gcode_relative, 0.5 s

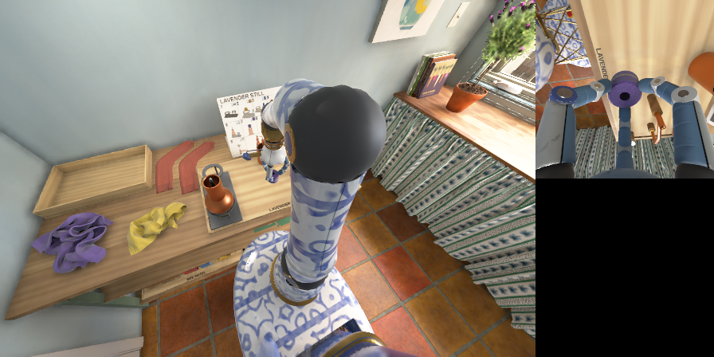R 389 -77 181, 0 -1 -100, 75 -66 1, 39, tips 0 -27 146, 25 14 146, -24 14 146. Base. Camera 7 120 714, 55 -25 -80, -42 -91 0

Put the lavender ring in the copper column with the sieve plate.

G91 G1 X7.8 Y93.7 Z63.7 A0.0 B0.0 C0.0 S24.3
